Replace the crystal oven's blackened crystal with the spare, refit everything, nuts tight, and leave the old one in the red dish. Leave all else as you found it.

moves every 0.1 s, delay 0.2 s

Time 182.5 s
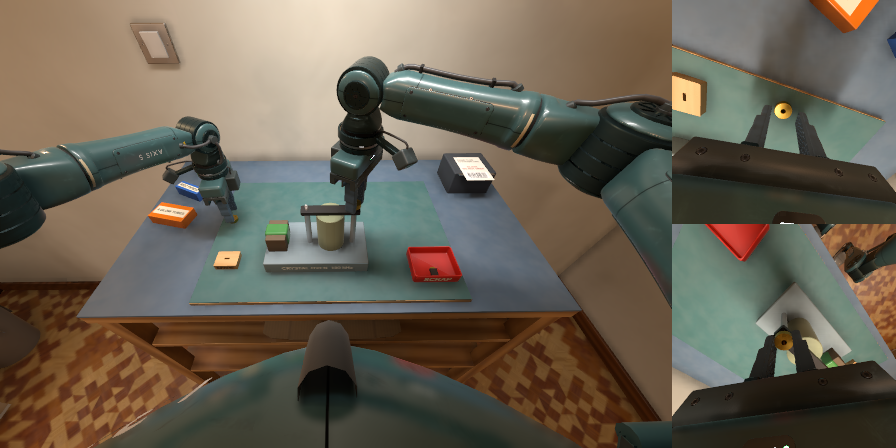C547 R512584344500600500441500419023e580535312 L434614369501600500487501599035e406544301 E499546

R501501500499561500500
R501501500499561500500e500499500
R500501500500561500500
R500501500500561500500
R500501500499560500500e502498499
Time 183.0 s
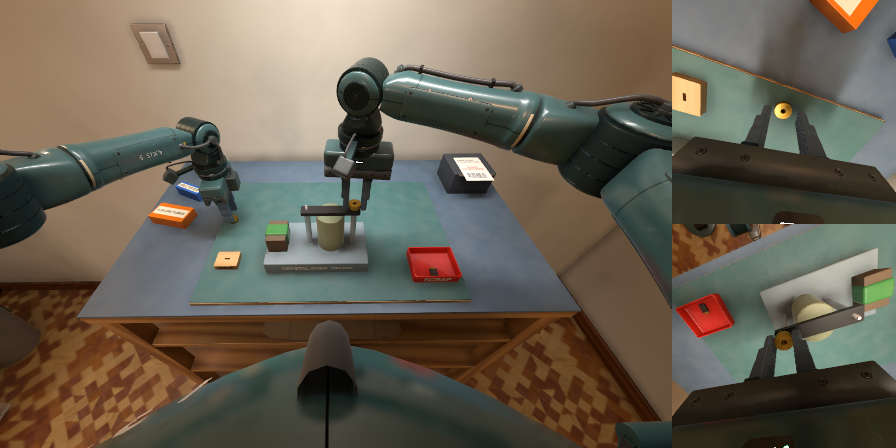C547 R512584344500600500402500519023e580535312 L434614369501600500487501599035e406544301 E499546

R501501500499560500500
R500501500500561500500
R500501500500561500500e502499499
R500501500500556500500
R500501500500535500500
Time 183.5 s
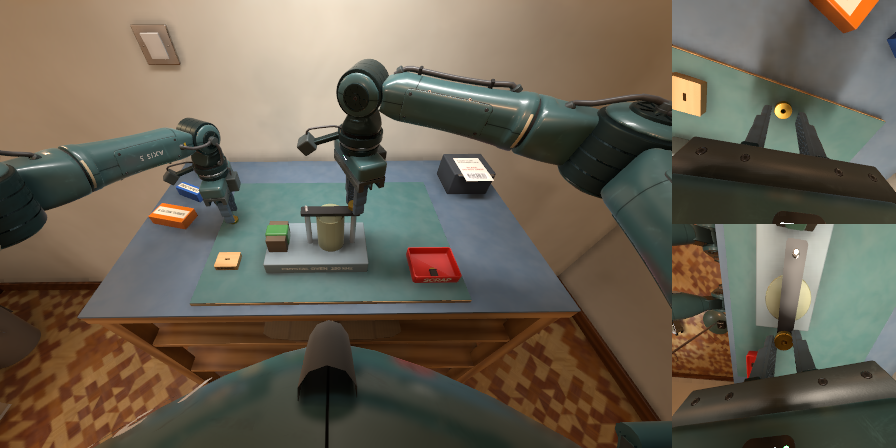C547 R512584344500600500475500597023e580535312 L434614369501600500487501599035e406544301 E499546

R500501500500513500500
hold
hold
R500501500500497500510
R500501500500491500500
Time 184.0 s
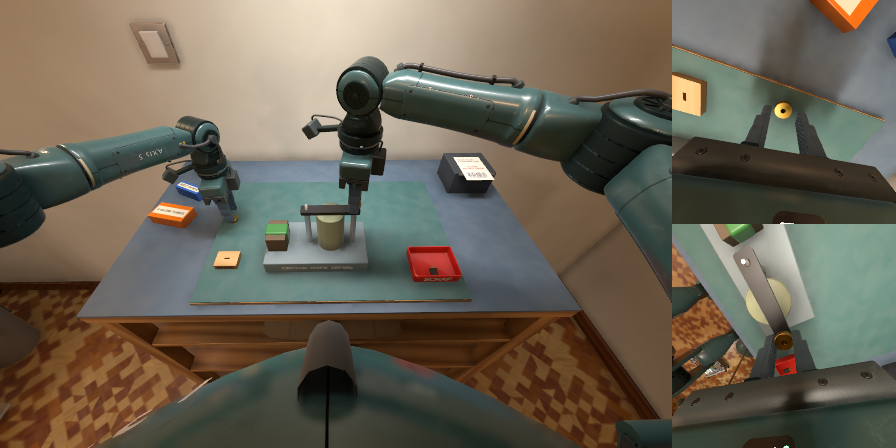C547 R512584344500600500517500599023e580533312 L434613369501600500487501599035e406544301 E499546

R500501500500471500500
R500500500500451500500e500500500
R500500500500442500500
R500500500500440500500
R500500500500439500500e500500500
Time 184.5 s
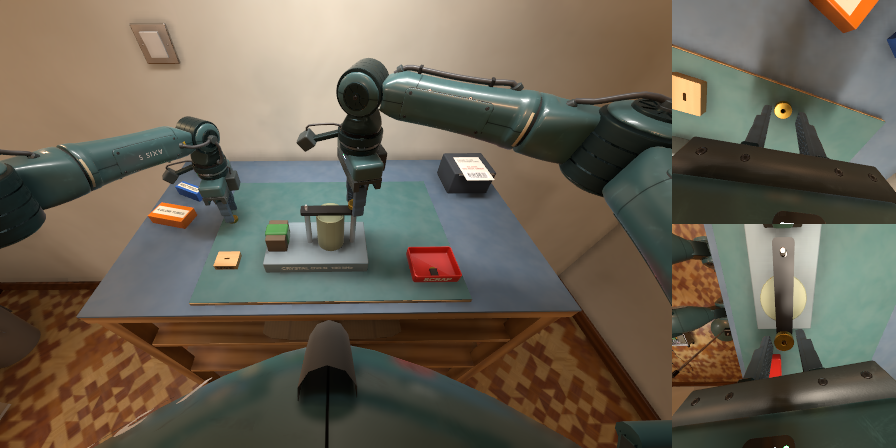C547 R512585344500600500466500594033e580534312 L434614369501600500487501599035e406544301 E499546

R500499501500439500500
R500499500500440500500
R500500500500440500500
R500500500501439500500e502499499
R500500500500440500500
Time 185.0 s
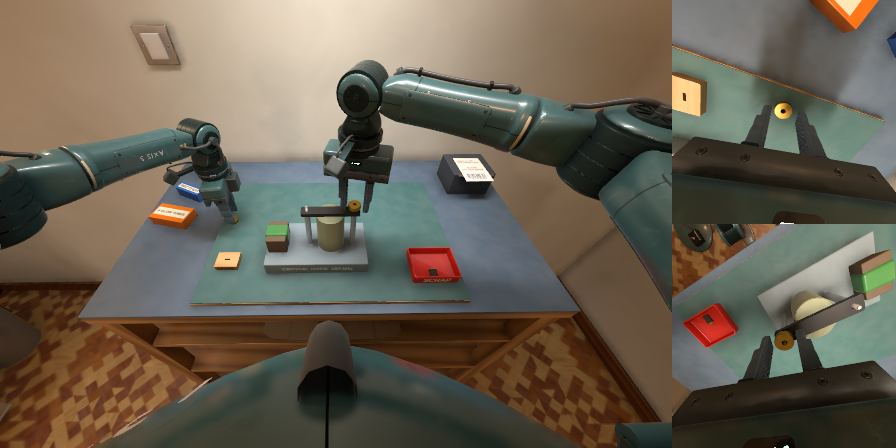C547 R512585344500600500401500511033e580535312 L434615369501600500487501599035e406544301 E499546

R500500500500440500500
R500500500500440500500e500500500
R500500500500439500500
R500500500500439500500
R500501500500439500500e502500499
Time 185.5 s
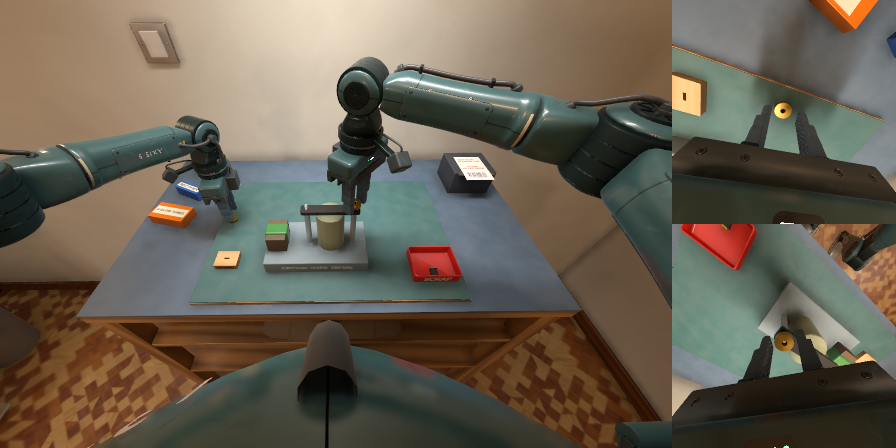C547 R512584344500600500447500415033e580535312 L434614369501600500487501599035e406544301 E499546

R500500500501440500500
R500499500501440500500
R500500500500440500500
R500501500500439500500e500499500
R500501500500439500500
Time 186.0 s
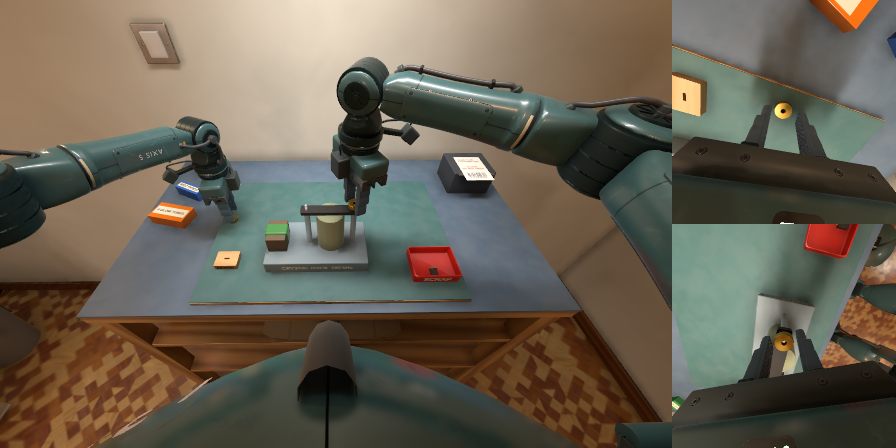C547 R512584344500600500553500415033e580535312 L434614369501600500487501599035e406544301 E499546

R500500500500440500500
R500500500500440500500
R500500500500439500500e501498499
R500500500500439500500
R500499500501440500500
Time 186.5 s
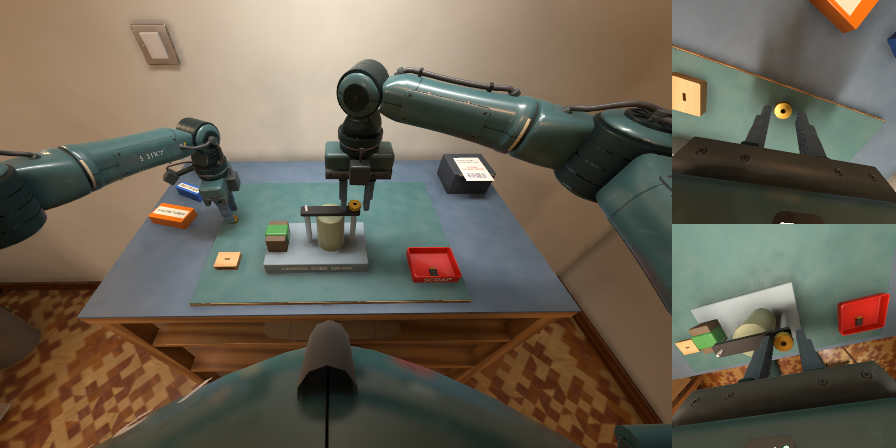C547 R512585344500600500599500511033e580536312 L434614369501600500487501599035e406544301 E499546

R500499500501444501467
R500500500500467500500
R500501500500496500500
R500501501500527500500e500498500
R500501500500549500500
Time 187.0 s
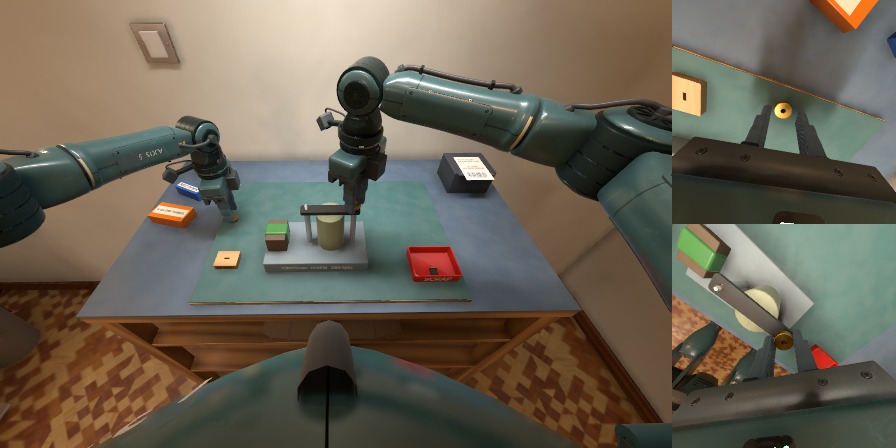C547 R512584344500600500557500582025e580536312 L434613369501600500487500599035e406544301 E499546

R500501501500559500500e500498500 Le500498500
R500501501499561500500
R500501501499560500500
R500501501500560500500e502499499
R501500501500561500500
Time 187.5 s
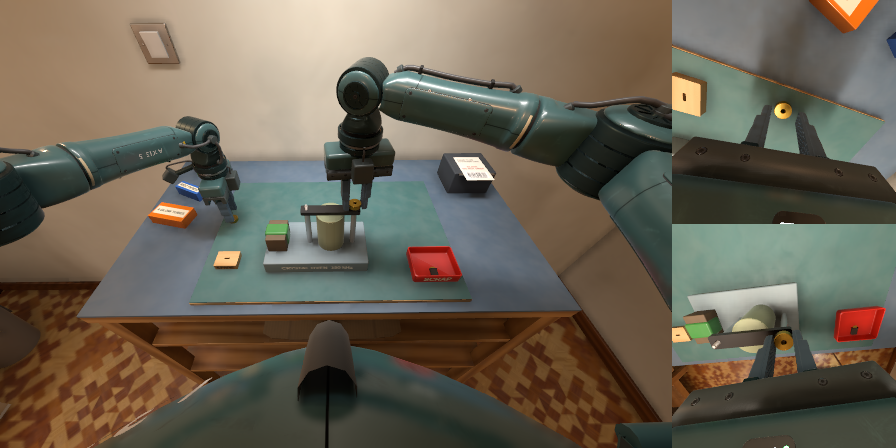C547 R512584344500600500600500503025e580535312 L434614369501600500487500599035e406543301 E499546

R501500501500561500500
R501500501500560500500e500497500
R501500501500560500500
R501500501500561500500
R501500500500561500500
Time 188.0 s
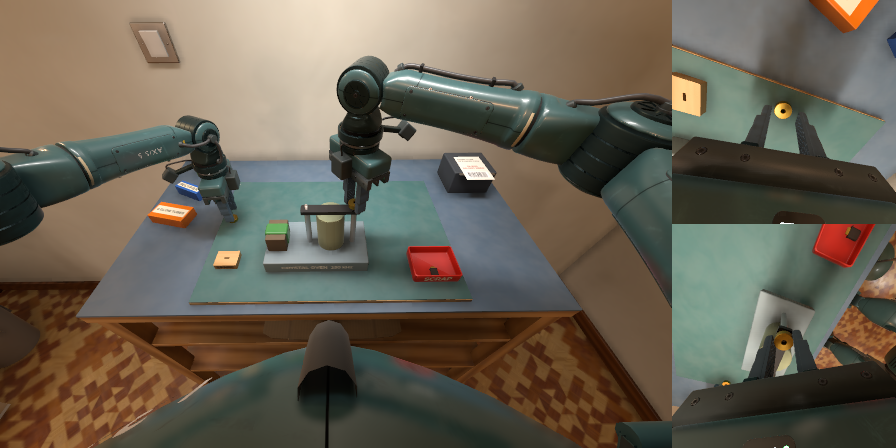C547 R512584344500600500547500411025e580534312 L434613369501600500487501599035e406543301 E499546

R501500500499561500500e500499500
R501500500499561500500
R501500500499560500500
R501500500499560500500e500498500
R501500500499561500500
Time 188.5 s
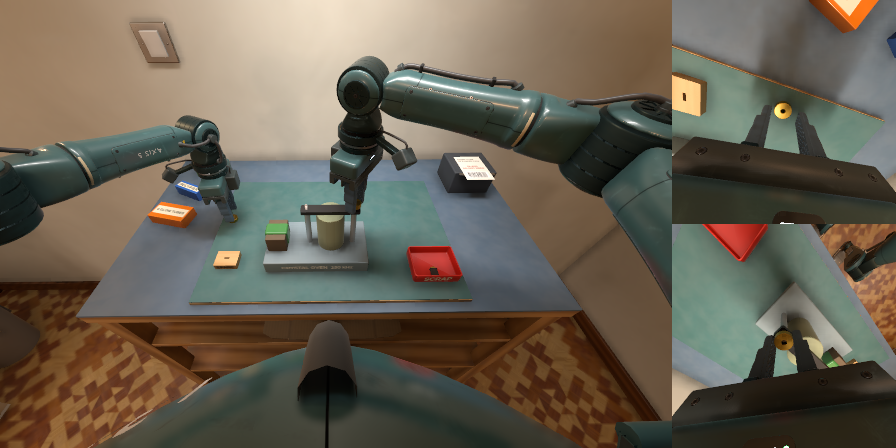C547 R512584344500600500440500420025e580534312 L434613369501600500487501599035e406543301 E499546

R501500500499561500500
R501500500499561500500
R501500500500560500500e500497500
R500500500500560500500
R500500500500560500500
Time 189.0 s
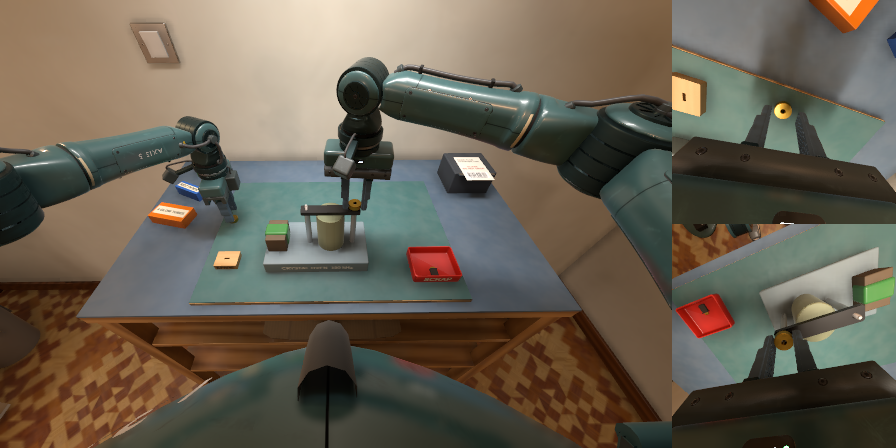C547 R512584344500600500402500520025e580535312 L434614369501600500487501599035e406543301 E499546

R500500500500561500500e502498499
R500500500500561500500
R500500500500561500500
R500500500500556500500
R500500500500536500500
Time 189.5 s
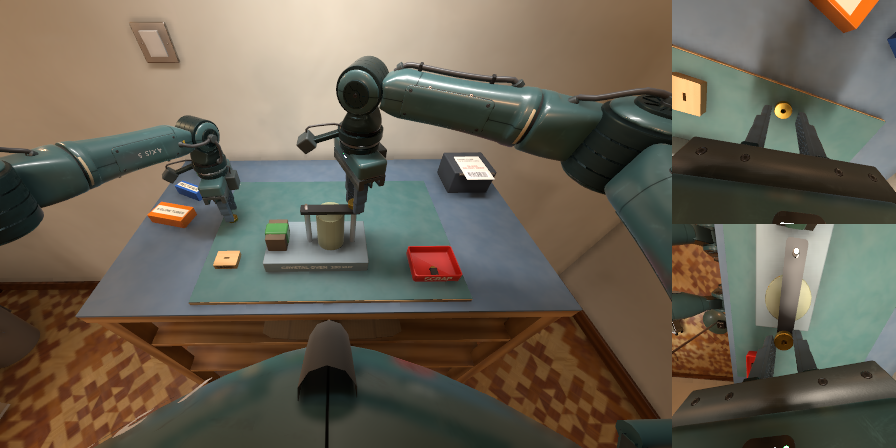C547 R512584344500600500475500597025e580533312 L434613369501600500487501599035e406543301 E499546

hold
hold
hold
R500500500500497501510e500495500
R500500500500491501508e500495500
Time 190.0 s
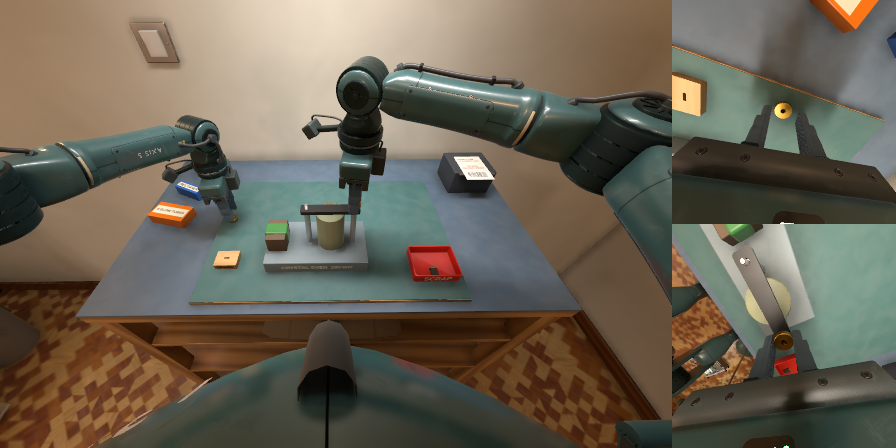C547 R512584344500600500517500599025e580534312 L434613369501600500487501599035e406543301 E499546

R500500500500471500500
R500500500500451500500
R500500500500442500500
R500500500500440500500
R500500500500440500500e500499500
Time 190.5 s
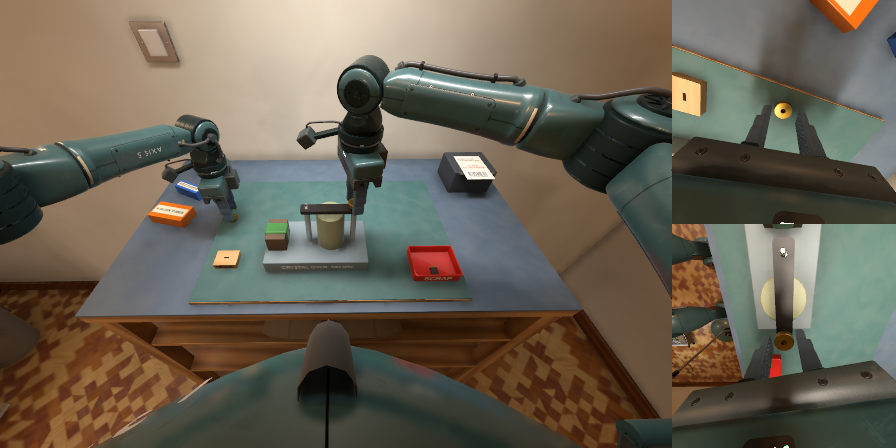C547 R512583344500600500466500594033e580533312 L434613369501600500487501599035e406543301 E499546

R500500500501439500500
R500500500501439500500
R500501500500440500500
R500500501500440500500e500500500
R500499500500440500500
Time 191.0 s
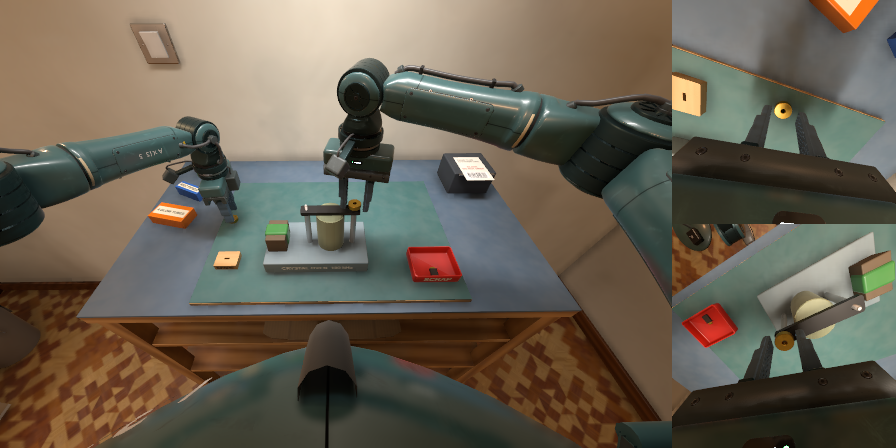C547 R512584344500600500401500510033e580535312 L434614369501600500487501599035e406543301 E499546

R500500500501439500500
R500501500501439500500e500499500 Le500500501
R500500500500440500500
R500499500500440500500
R500499500500440500500
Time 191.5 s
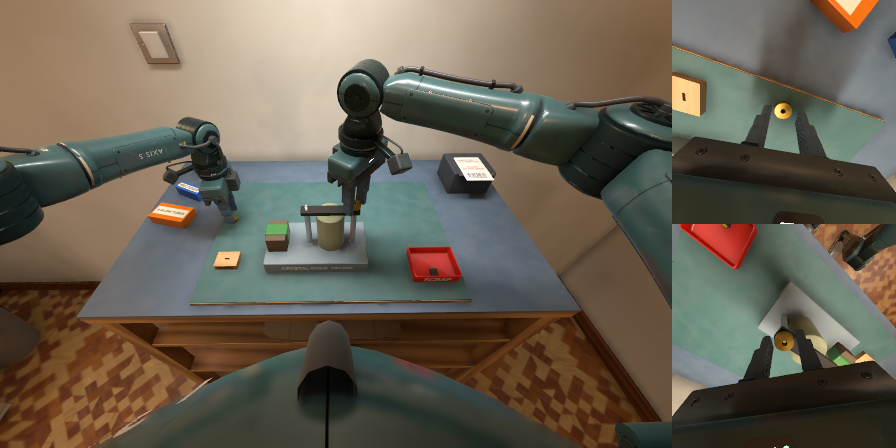C547 R512584344500600500447500415033e580534312 L434614369501600500487501599035e406542301 E499546

R500500500501439500500e500498500
R500500500501439500500
R500500500501440500500
R500500500500440500500
R500500500500439500500e500500500
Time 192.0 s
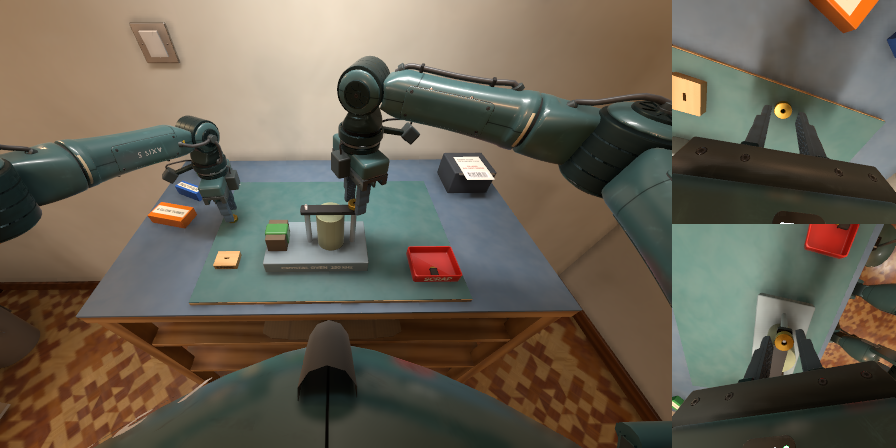C547 R512584344500600500554500416033e580534312 L434613369501600500487501599035e406542301 E499546

R500500500500439500500 Le500504500
R500501500501440500500
R500500500501440500500e500500500
R500500500500440500500
R500500500500439500500
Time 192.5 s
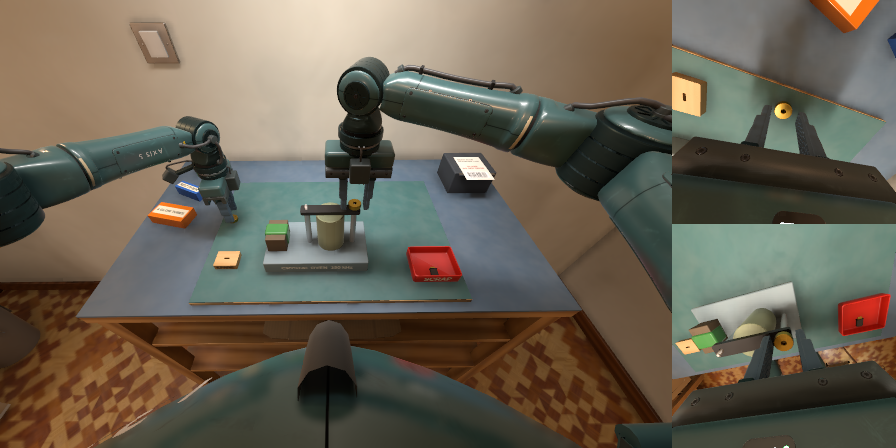C547 R512584344500600500599500511033e580536312 L434614369501600499487501599035e406543301 E499546

R500500500500444500467e502499499
R500500500500467500500
R500500500500496500500
R501500500500527500500
R501500500500549500500
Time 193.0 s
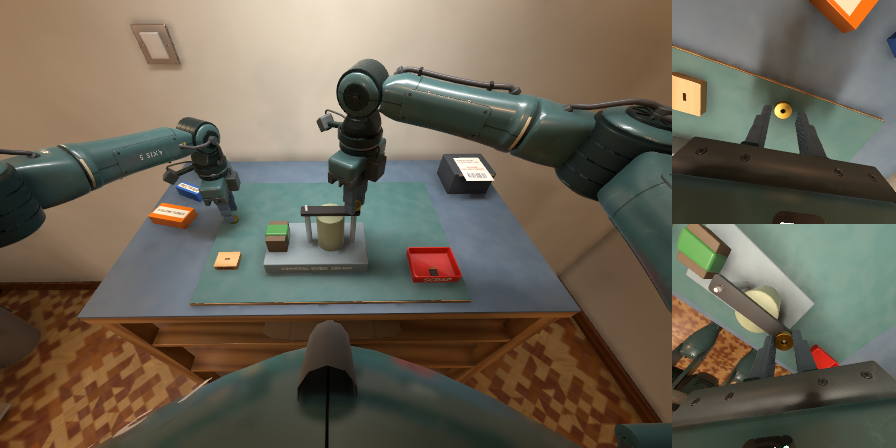C547 R512585344500600500557500582024e580536312 L434614369501600500487501599035e406544301 E499546

R501500500500558500500e501498500 Le500500501
R501500500500560500500
R501500500500561500500
R501500500499561500500
R500500500499561500500e500499500
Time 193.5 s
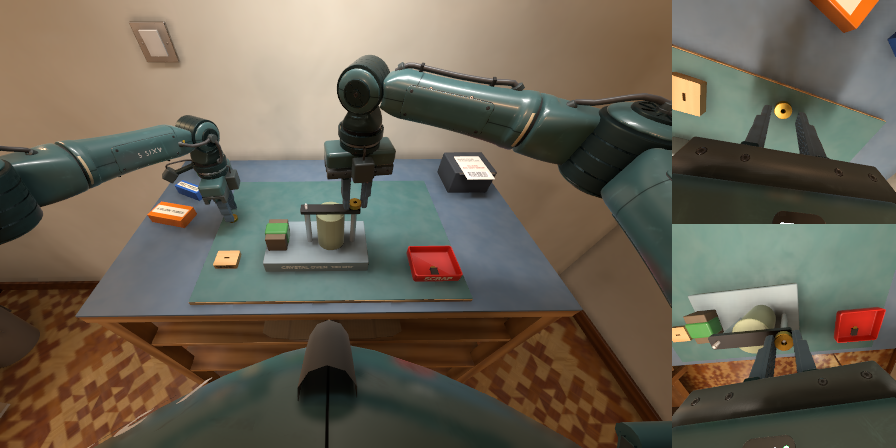C547 R512583344500600500600500503024e580535312 L434613369501600500487501599035e406543301 E499546

R500500500500560500500
R500500500500560500500e500497500
R500500500499561500500 Le499504499
R500500500499561500500
R500500500499560500500e500499500
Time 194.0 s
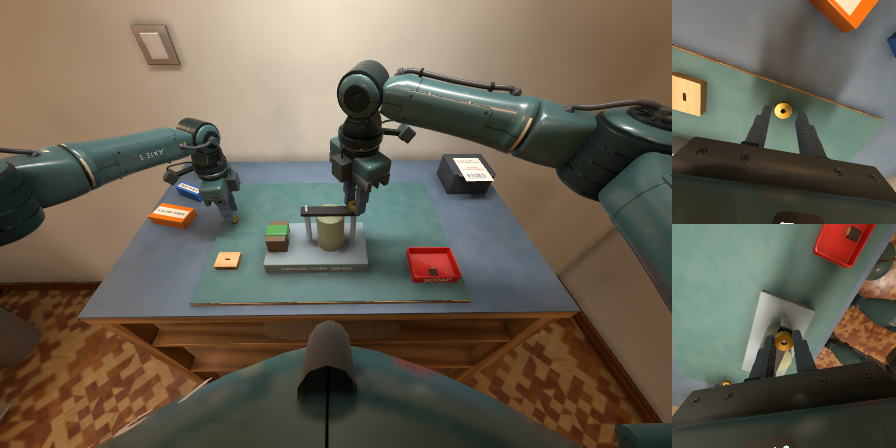C547 R512585344500600500546500411024e580536312 L434614369501600500487500599035e406543301 E499546

R500500500499560500500
R500500500500561500500
R500500500499561500500e499498500
R500500500499560500500
R500500500500560500500
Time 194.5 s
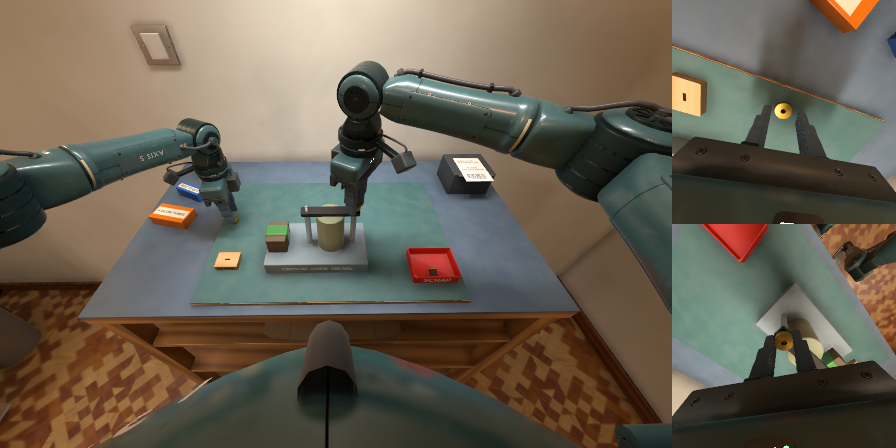C547 R512585344500600500440500420024e580536312 L434615369501600500487501599035e406544301 E499546

R500500501500561500500e502498499
R500500501500561500500
R500500501500560500500
R500500500500560500500
R500500500500561500500e500498500
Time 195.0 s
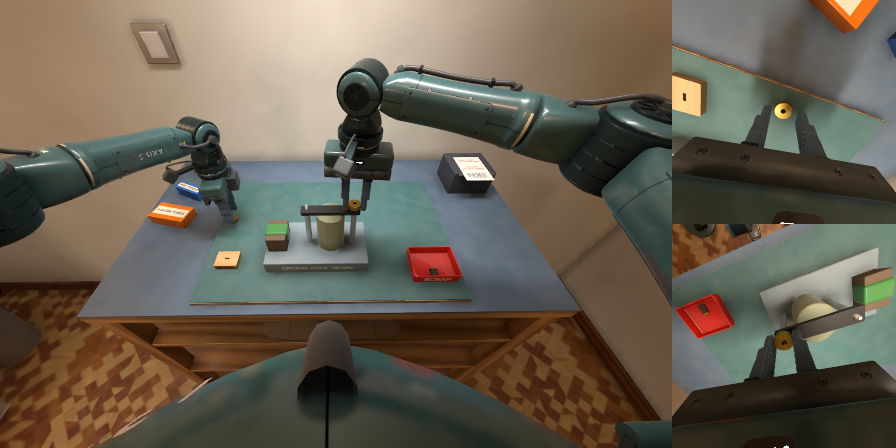C547 R512584344500600500402500519023e580534312 L434614369501600500487501599035e406543301 E499546

R500499500499561500500
R500499500499560500500
R500499500500560500500e499496500
R500499500500556500500
R500499500500536500500
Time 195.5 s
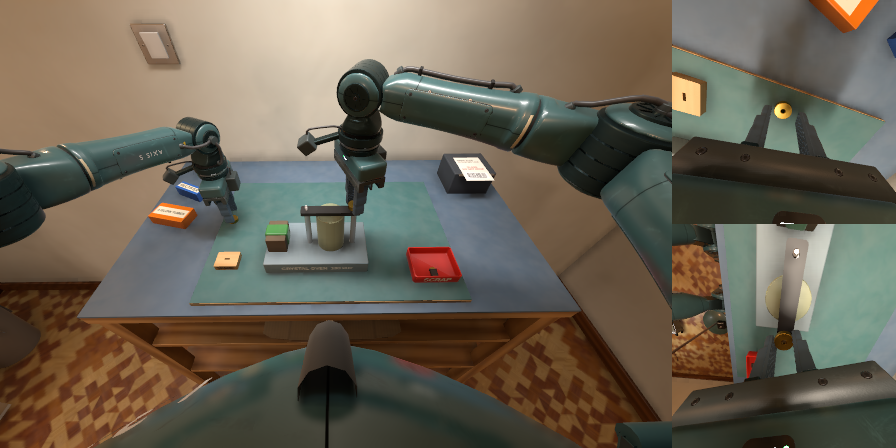C547 R512585344500600500474500597023e580535312 L434614369501600500487501599035e406543301 E499546

R500499500500514500500
hold
hold
hold
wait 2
R500498500
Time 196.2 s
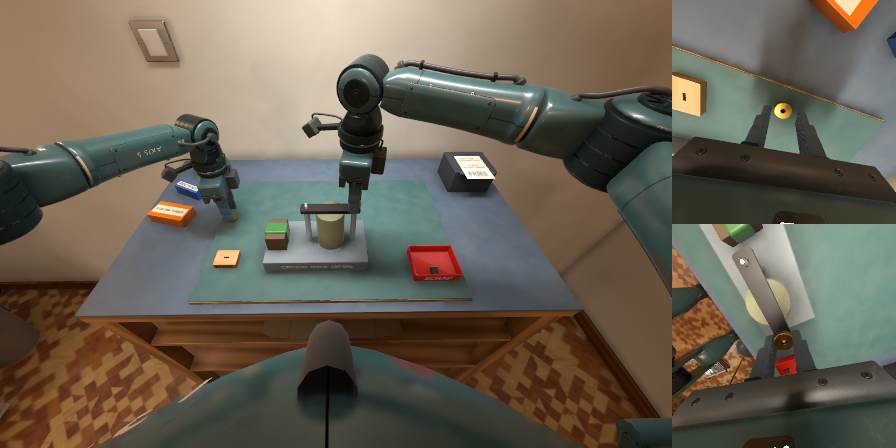C547 R512583344500600500518500598023e580532312 L434613369501600500487501599035e406543301 E499546

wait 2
R500498500500497500510
R500498500500490500500
R500499500500471500500
R500501500500451500500
R500501500500442500500e500499500
R500500499500440500500
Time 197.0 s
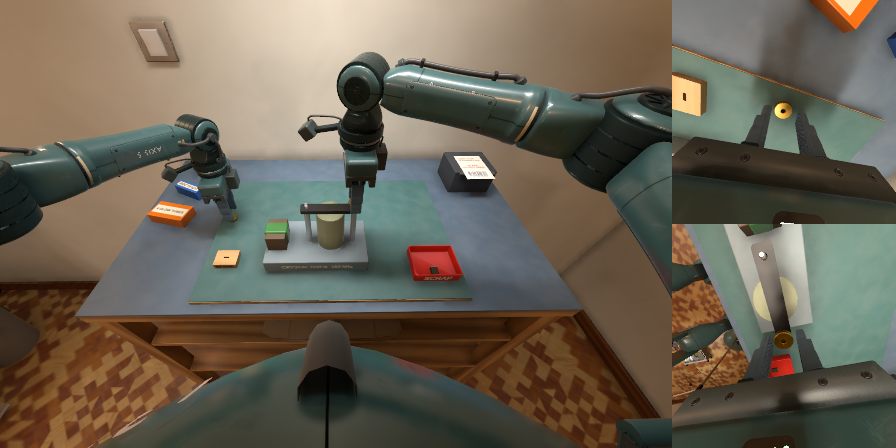C547 R512583344500600500488500599033e580533312 L434613369501600500487501599035e406543301 E499546

R500500499500440500500
R500501500500439500500
R500500500500439500500e500500500
R500500500501440500500
R500500500501440500500
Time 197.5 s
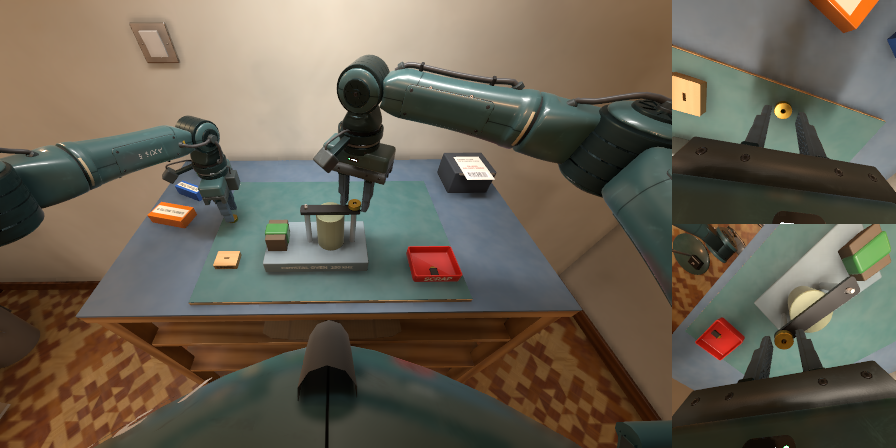C547 R512584344500600500405500532033e580534312 L434613369501600500487501599035e406543301 E499546

R500501500500440500500e500500500 Le500499500
R500500500500439500500
R500499500500439500500
R500500500501440500500
R500500500501440500500e500499500
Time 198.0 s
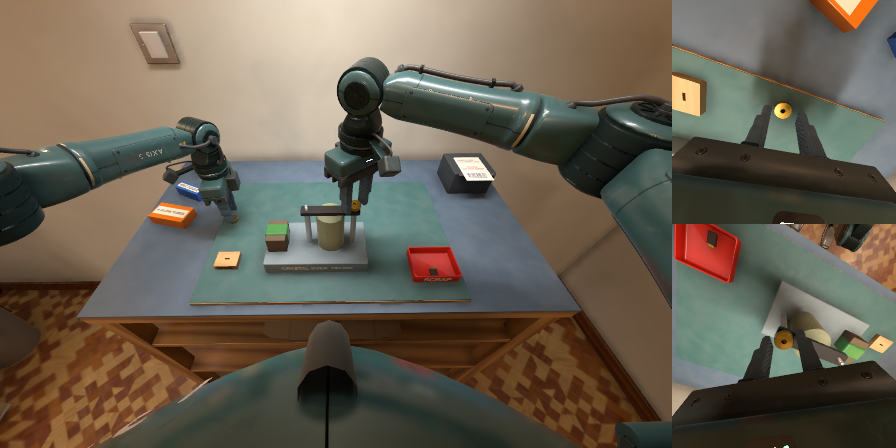C547 R512584344500600500430500429033e580535312 L434614369501600500487500599035e406543301 E499546

R500500500500439500500
R500500500500440500500
R500500500500440500500e499499500
R500500500501440500500
R500499500501439500500
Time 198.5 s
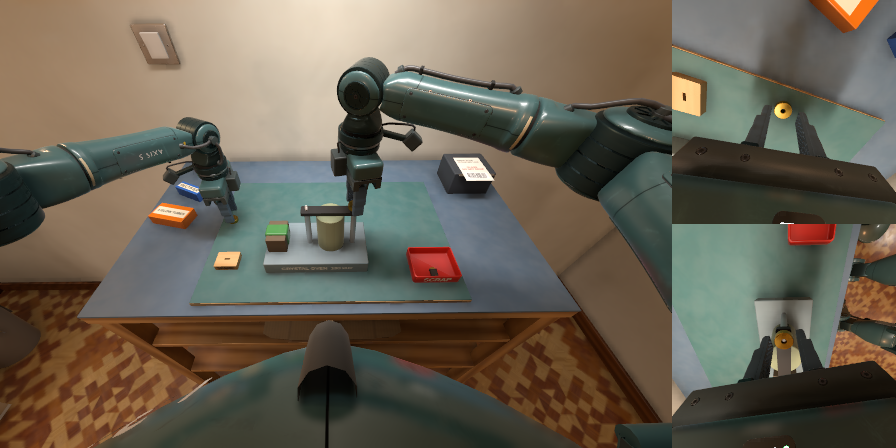C547 R512584344500600500533500406033e580536312 L434614369501600500487501599035e406543301 E499546

R500500500500439500500e500499500
R500501500500440500500
R500500500501440500500
R500500500501439500500
R500500500500439500500e500500500
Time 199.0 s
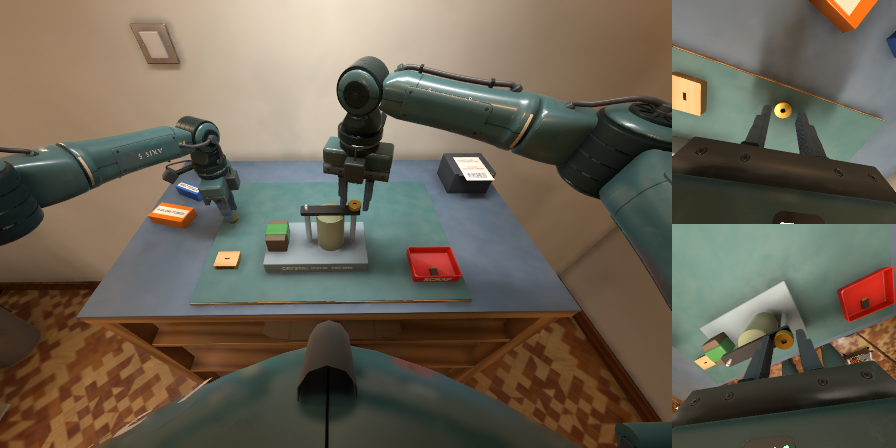C547 R512584344500600500599500489033e580535312 L434614369501600500487500599035e406543301 E499546

R500500500500440500500
R500500500500444500467
R500501500500467500500
R500500500500496500500
R500500500500527500500e501497500 Le500500501
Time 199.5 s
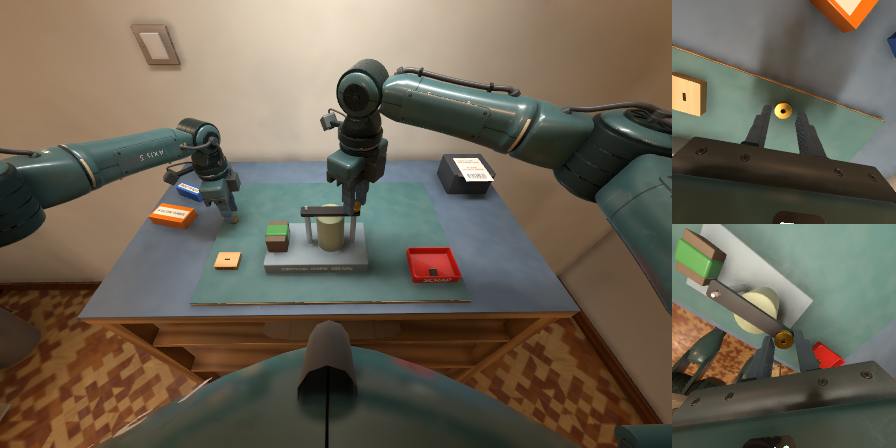C547 R512585344500600500559500581025e580536312 L434615369501600500487501599035e406543301 E499546

R500500500500549500500
R500500500500558500500
R500500500500560500500e500499500
R500500500500561500500
R500500500500561500500
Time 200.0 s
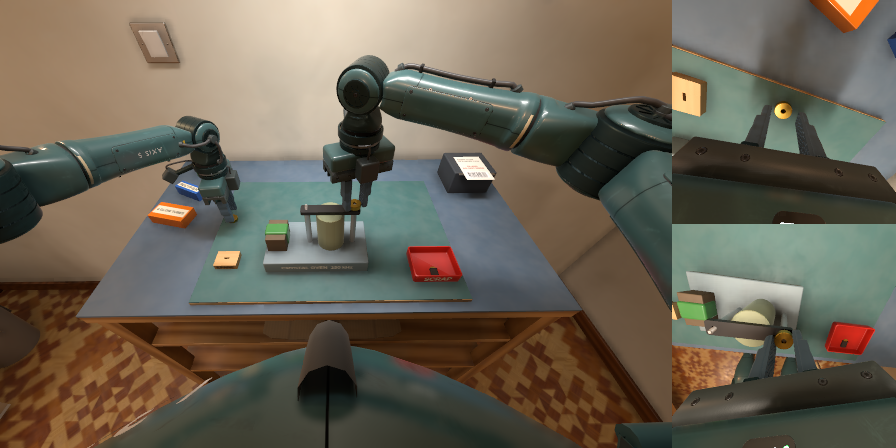C547 R512584344500600500597500525025e580535312 L434613369501600500487501599035e406542301 E499546

R500500500500560500500e500498500
R500500500500560500500 Le500503500
R500500500499561500500
R500500500499561500500
R500500500500561500500e500499500
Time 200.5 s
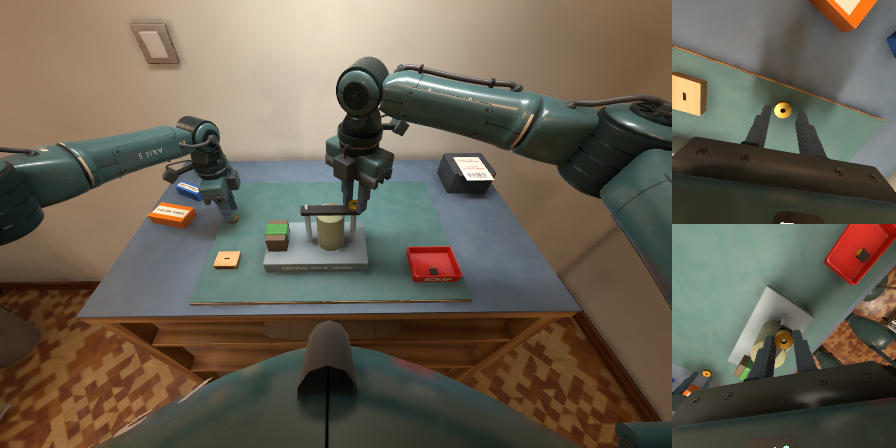C547 R512584344500600500565500424025e580535312 L434613369501600500487501599035e406543301 E499546

R500499500500561500500
R501499500499560500500e500498500
R500499500499560500500
R500499500499561500500
R500499500499561500500e499496500
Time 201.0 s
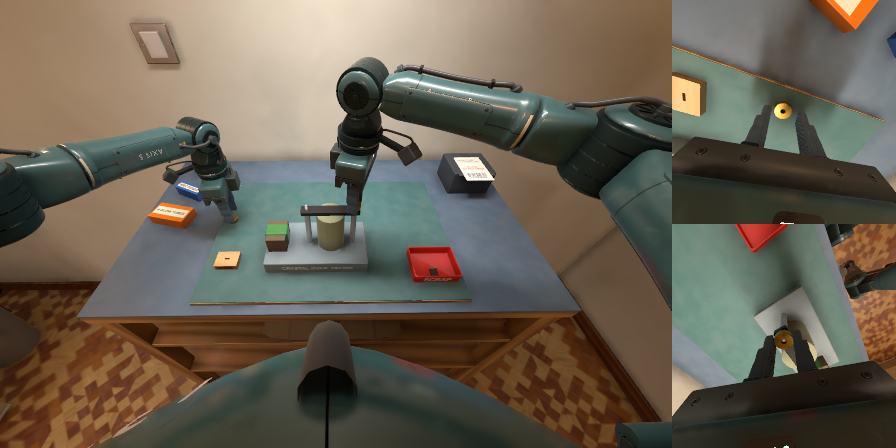C547 R512584344500600500460500408025e580535312 L434614369501600500487501599035e406543301 E499546

R500499500500560500500
R500499500500560500500
R500499500500561500500
R500499500500561500500
R500499500500560500500e500497500
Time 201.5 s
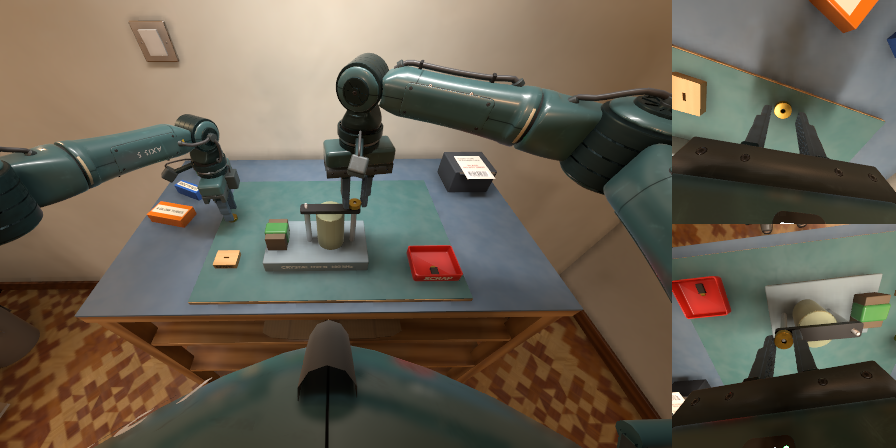C547 R512583344500600500400500497025e580533312 L434613369501600500487501599035e406543301 E499546

R500499500500560500500
R500499500500561500500
R500499500500561500500e500499500
R500499500500560501500
R500499500500557501500e500496500
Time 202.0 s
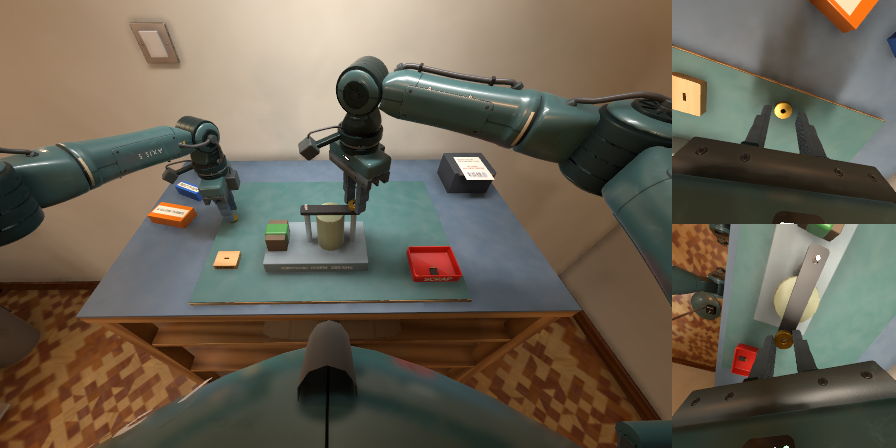C547 R512584344500600500454500589025e580534312 L434613369501600500487501599035e406543301 E499546

R500499500500536500500
R500499500500513500500
hold
hold
R500499500500497500510 L500506499
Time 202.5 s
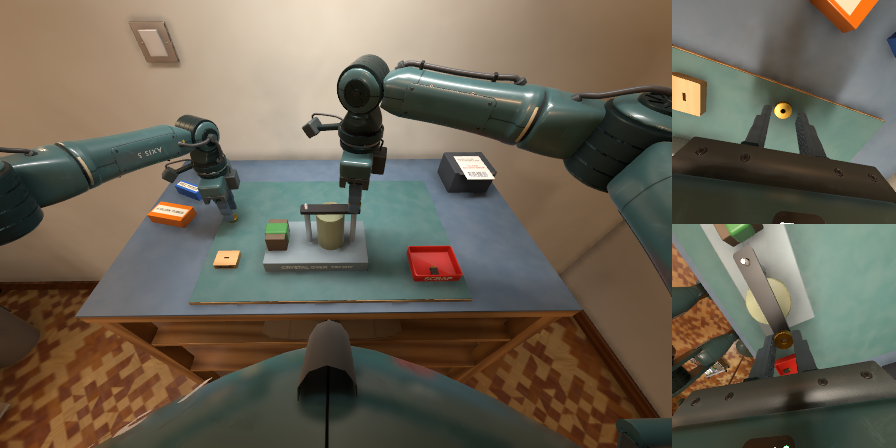C547 R512583344500600500517500598025e580532312 L434613369501600500487501599035e406543301 E499546

R500499500500491500509 L500511499
R500499500500473500500 L500512499
R500500500500454500500 L500509500500500500465
R500501500500445500500
R500501500500444500500e500499500
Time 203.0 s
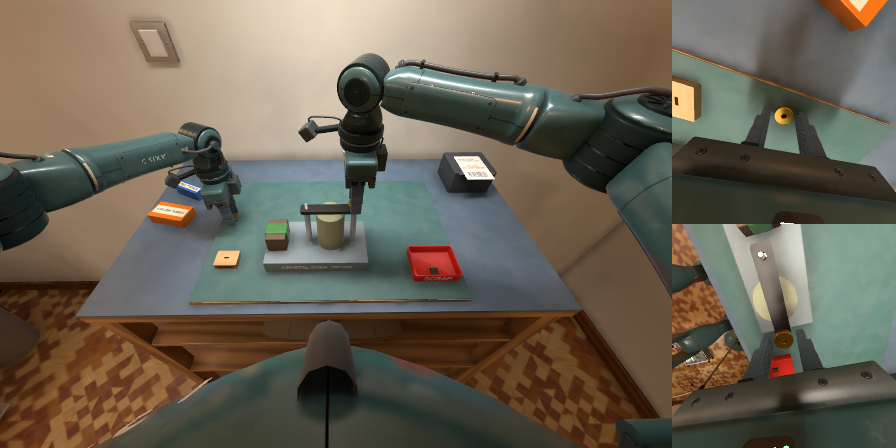C547 R512583344500600500489500599034e580533312 L434617368501600499487501599035e406545301 E499546

R500500499500444500500 L500500500
R500500500500444500500
R500501500500444500500
R500500500501444500500e500498500
R500499500501444500500 L500496500
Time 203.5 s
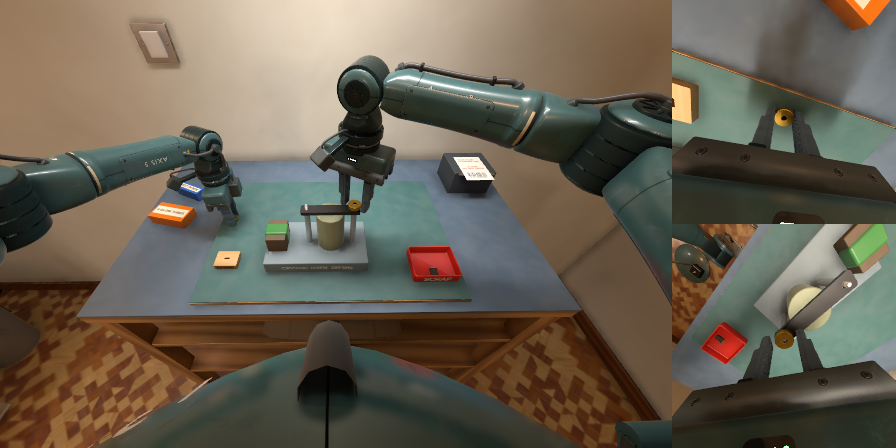C547 R512584344500600500409500541034e580534312 L434618369501600500487501599025e407546301 E499546

R500499500500443500500 L500492500
R500501500500443500500 L500487500
R500501500500444500500 L500486500
R500500500500444500500e500499500 L500490500
R500499500501449500466
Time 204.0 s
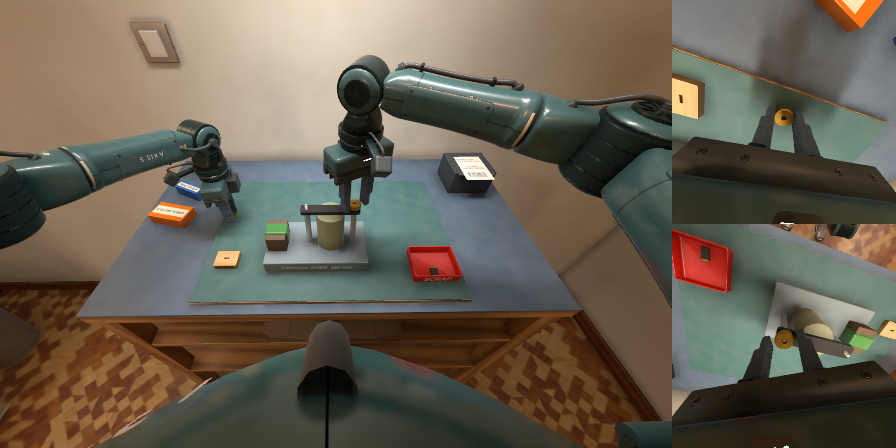C547 R512584344500600500419500441034e580535312 L434614368501600500487500599025e406544301 E499546

R500500500501477500500
R500501500500510500500
R500500500499537500500
R500500500499553500500e499497500
R500500500499559500500
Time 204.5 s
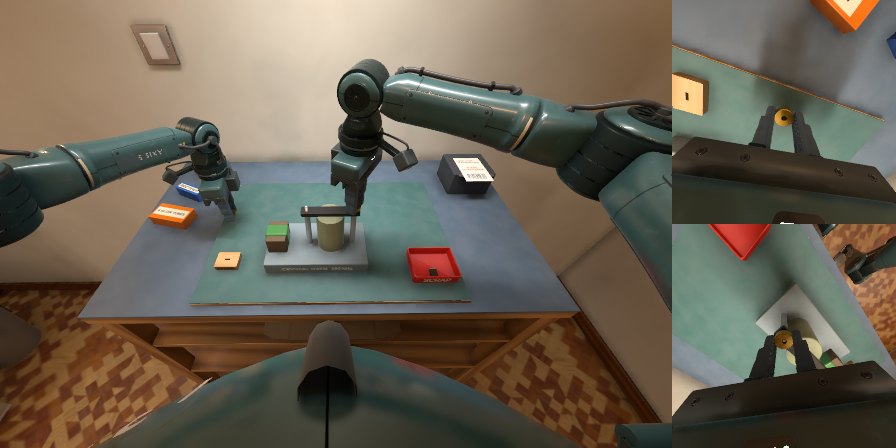C547 R512585344500600500446500416023e580536312 L434614368501600499487501599025e406544301 E499546

R500500500500560500500
R500500500500560500500
R500500500499561500500e500498500
R500500500499561500500
R500500500500561500500
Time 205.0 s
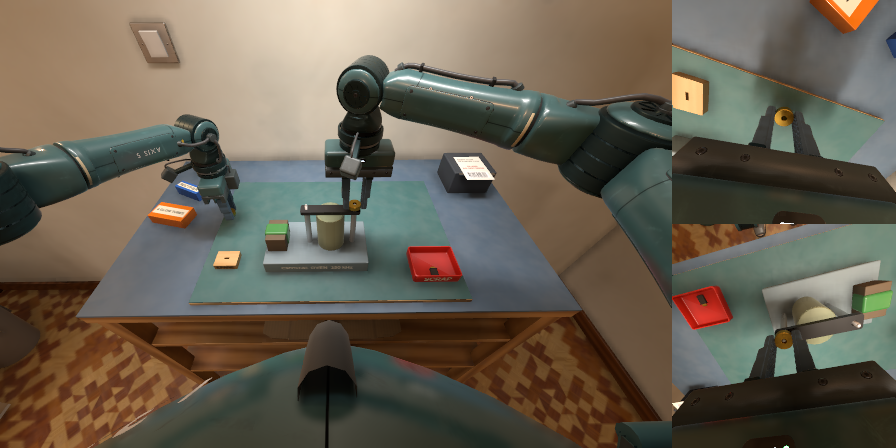C547 R512584344500600500400500509023e580535312 L434613368501600500487501599025e406543301 E499546

R500500500500561500500e500499500
R500500500500557500500
R500500500500536500500
R501500500500514500500
hold
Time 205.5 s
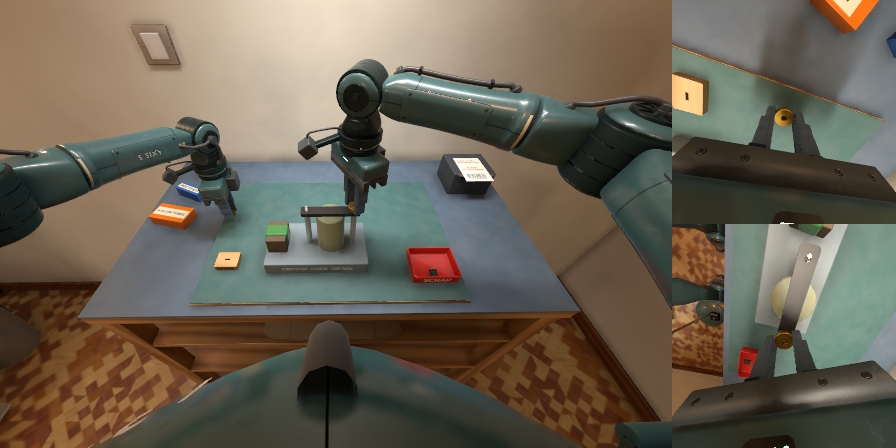C547 R512585344500600500458500591024e580535312 L434614368501600500487501599025e406543301 E499546

hold
R500500500500502500511 L506491499
L513482498
L525474497
R500498500 L534471496
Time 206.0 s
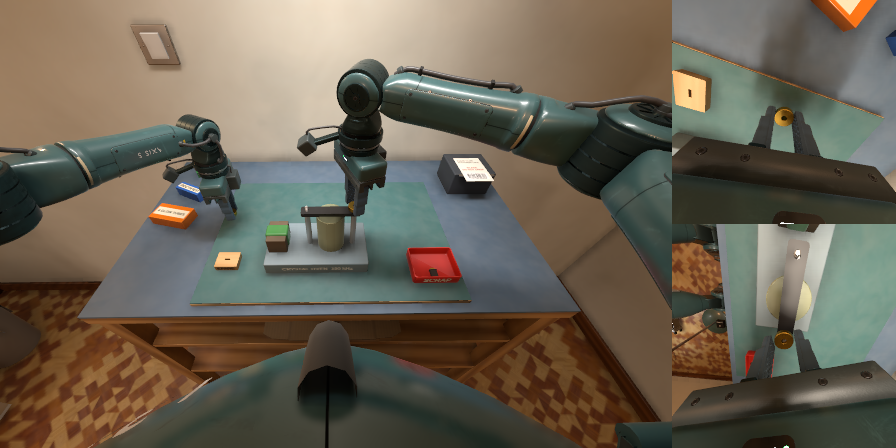C547 R512585344500600500463500593033e580535312 L436611368501600500487500599025e406543301 E499546

R500491500 L540469495
R502481499 L541469495
R508471496 L541468495
R516468492500500500540 L541468494
R527474486500500500540 L542468494
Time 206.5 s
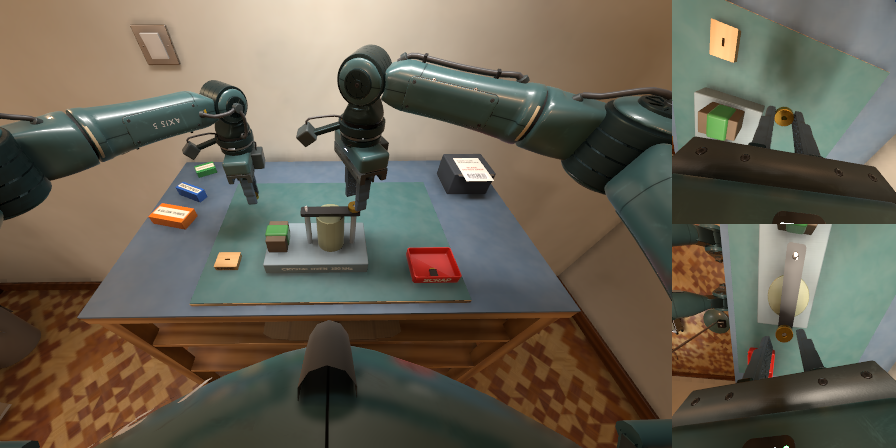C547 R512579343500600500463500593035e580533312 L455596366501600500487501599025e412536304 E499546

R536483481499500500540 L542469494
R541488479499500500532 L541471491
R542490478 L539473485
R541491478 L531481474
R541491479 L522491464
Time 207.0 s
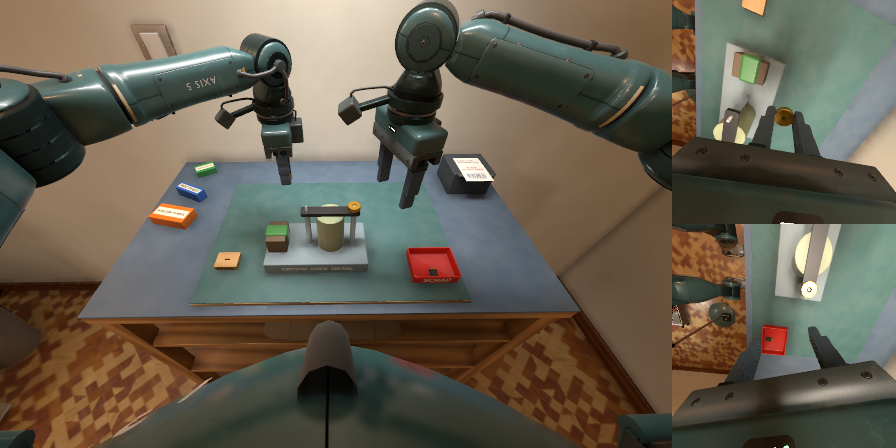C547 R529568334500600500463500593070e595529306 L478579362501600499487501599025e424528309 E499546

R540491480e534493471 L513500464
R537491481e532490469 L508506470
R530493484e523493475 L505511481
R521495489e517499482 L503513492499500500500
R511498494 L500512498
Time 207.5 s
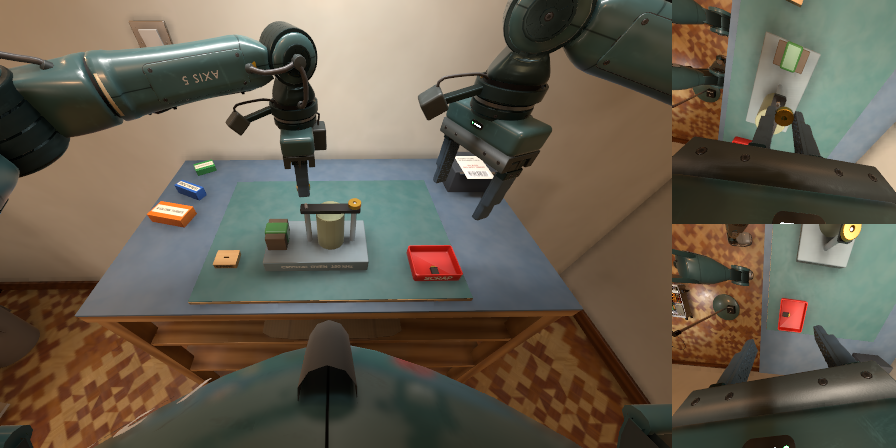C547 R551561324500600500463500593080e614525291 L487575346501600500487500599025e423524308 E499546

R504499499 L500506500
L499502500
hold
hold
hold
